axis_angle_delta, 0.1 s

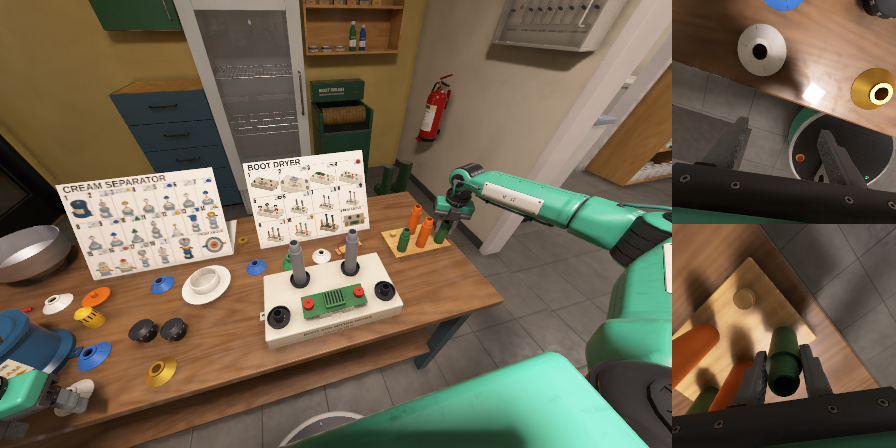R 590 -537 72, 0 0 -100, -50 -87 0, 33. L 327 451 96, 0 0 -100, 17 -99 0, 74. Base. Head -15 42. Camera 134 -22 616, 72 -19 -67, -26 -97 0

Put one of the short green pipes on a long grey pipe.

right position: 0.0 0.0 0.3; gripper: 2.4
base: 0.0 0.0 0.0
